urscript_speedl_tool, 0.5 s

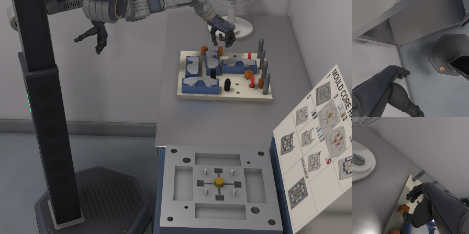R 203 1014 1797, 0 100 0, 100 0 -9, 31, tips 15 24 124, 24 70 125, 7 70 125, -10 40 66, -21 39 59. L -355 1024 1784, -67 73 -13, -65 -66 -37, 96, tips 15 12 123, 21 -106 124, 4 -106 125, -13 -107 122, -28 -104 102. Base. Camera 1087, 1 62 79, 100 -1 0

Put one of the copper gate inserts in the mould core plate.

speedl(in_tool([-0.003, 0.002, 0.000, -0.01, 0.00, 0.00]), a=5) # right
rq_move(174) # right
set_thumb([0.000, 0.000, 0.000]) # right
set_index([0.000, 0.000, 0.000]) # right
set_middle([0.000, 0.000, 0.000]) # right
set_ring([0.000, 0.000, 0.000]) # right
set_little([0.000, 0.000, 0.000]) # right
speedl(in_tool([0.000, 0.000, 0.000, 0.00, 0.00, 0.00]), a=5) # left
rq_move(0) # left
set_thumb([0.000, 0.000, 0.000]) # left
set_index([0.000, 0.000, 0.000]) # left
set_middle([0.000, 0.000, 0.000]) # left
set_ring([0.000, 0.000, 0.000]) # left
set_little([0.000, 0.000, 0.000]) # left
set_base([0.000, 0.000, 0.000])
